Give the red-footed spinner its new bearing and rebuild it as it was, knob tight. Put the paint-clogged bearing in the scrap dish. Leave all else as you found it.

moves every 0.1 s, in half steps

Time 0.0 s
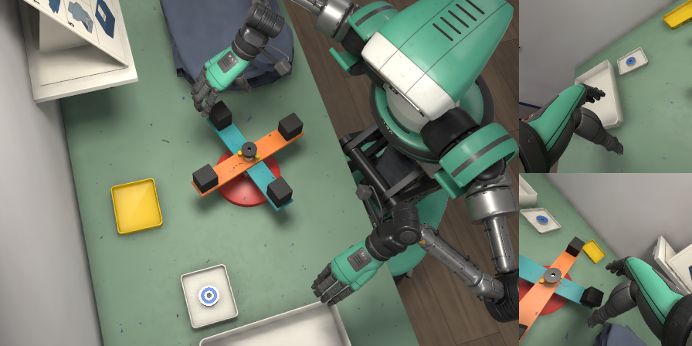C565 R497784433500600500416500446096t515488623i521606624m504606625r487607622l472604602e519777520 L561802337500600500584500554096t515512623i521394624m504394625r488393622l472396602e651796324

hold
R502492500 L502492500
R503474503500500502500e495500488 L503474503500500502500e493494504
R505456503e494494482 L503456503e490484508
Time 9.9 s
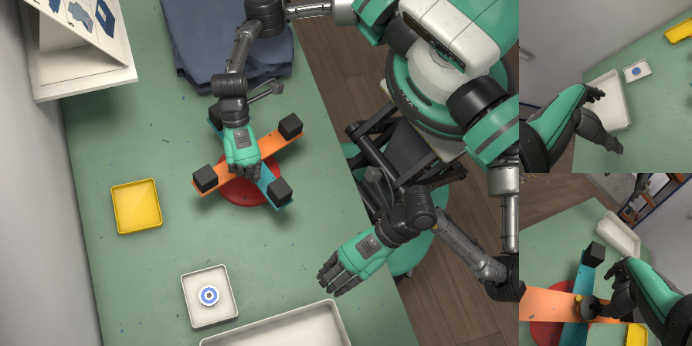C565 R512804399500600500531500405032t505514624i515579625m506543574r490540566l479539559e521786497 L561781337500600500584500554096t515512623i521394624m504394625r488393622l472396602e647783330

R537500507t509507500
R534500523t511502500
R519500533t512496501e503498538
R503502540t509490502
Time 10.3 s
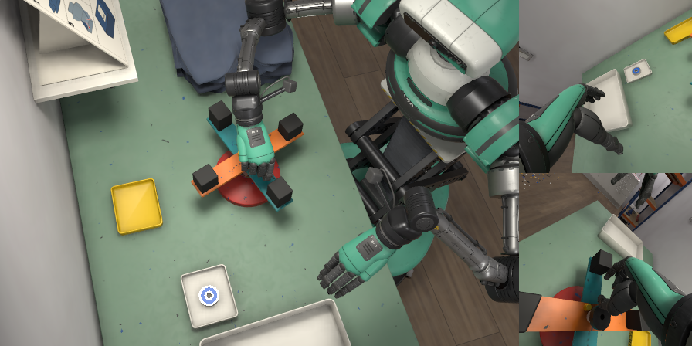C565 R519803401500600500532500405018t515528622i515579625m506543574r490540566l479539559e521786500 L561781336500600500584500554096t515512623i521394624m504394625r488393622l472396602e647783330

R488502534t505487502
R475502525t500485502
R470500513t496487501
R470500505t493489500
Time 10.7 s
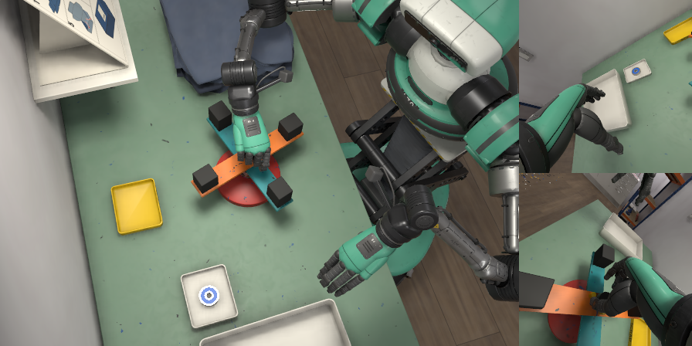C565 R516803407500600500531500405031t525515625i515579625m506543574r490540566l479539559e521786505 L561780337500600500584500554096t515512623i521394624m504394625r488393622l472396602e647783330

R470500495t491493500
R475500486t490499500
R481500477t490503500
R489500470t491507500
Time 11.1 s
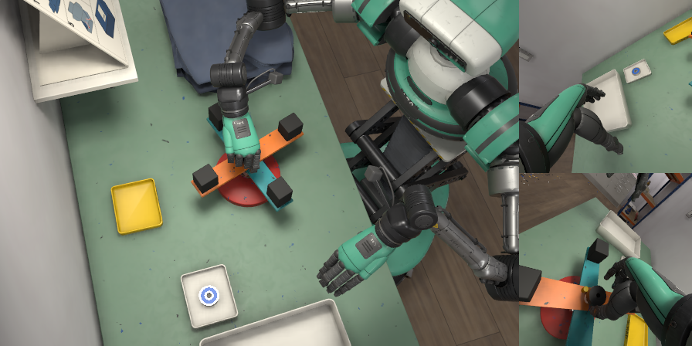C565 R510803405500600500531500405041t516505624i515579625m506543574r490540566l479539559e521785501 L561780337500600500584500554096t515512623i521394624m504394625r488393622l472396602e647783330

R504500468t494510500
R515502471t498512500
R528502480t502512500
R535500492t506511500
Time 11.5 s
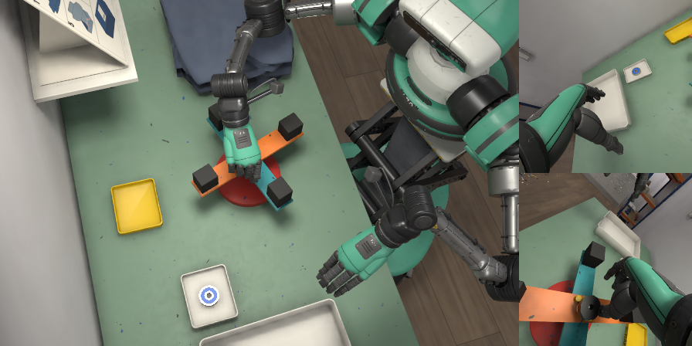C565 R512804399500600500531500405033t505513624i515579625m506543574r490540566l479539559e521785497 L561781337500600500584500554096t515512623i521394624m504394625r488393622l472396602e647783330

R539500507t509508500
R534500521t513503500
R519500533t513496501
R503502540t511490502
